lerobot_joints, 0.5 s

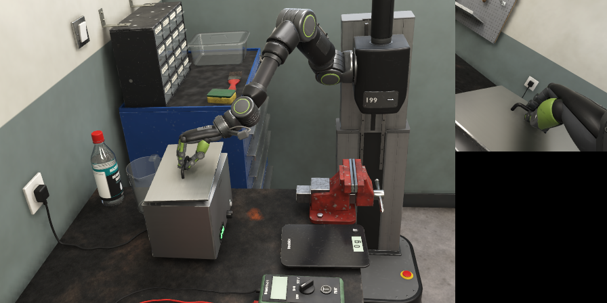R joints 148 20 -25 91 80 35 -46, 521 -542 1021, 30 -37 -88, 12 -90 42, 0, tips 16 45 111, 24 63 113, 6 55 114, -11 56 112, -28 72 99. Torso joints 749. Camera 1613 -182 1668, -86 -19 -48, -16 98 -9
{"j1.pos": 147.7, "j2.pos": 19.8, "j3.pos": -24.9, "j4.pos": 90.9, "j5.pos": 79.9, "j6.pos": 34.9, "j7.pos": -45.8, "grip.pos": 0, "thumb_x.pos": 16.3, "thumb_y.pos": 44.6, "thumb_z.pos": 111.3, "index_x.pos": 24.1, "index_y.pos": 62.9, "index_z.pos": 112.7, "middle_x.pos": 6.2, "middle_y.pos": 55.2, "middle_z.pos": 114.3, "ring_x.pos": -11.4, "ring_y.pos": 55.9, "ring_z.pos": 111.6, "little_x.pos": -28.0, "little_y.pos": 72.5, "little_z.pos": 99.1, "t1.pos": 748.9}

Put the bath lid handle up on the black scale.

{"j1.pos": 159.0, "j2.pos": 13.8, "j3.pos": -21.3, "j4.pos": 102.9, "j5.pos": 71.9, "j6.pos": 29.1, "j7.pos": -45.4, "grip.pos": 0, "thumb_x.pos": 18.7, "thumb_y.pos": 60.8, "thumb_z.pos": 105.7, "index_x.pos": 24.2, "index_y.pos": 55.6, "index_z.pos": 110.8, "middle_x.pos": 6.2, "middle_y.pos": 47.2, "middle_z.pos": 110.3, "ring_x.pos": -11.4, "ring_y.pos": 51.1, "ring_z.pos": 109.9, "little_x.pos": -28.1, "little_y.pos": 72.7, "little_z.pos": 99.1, "t1.pos": 749.0}
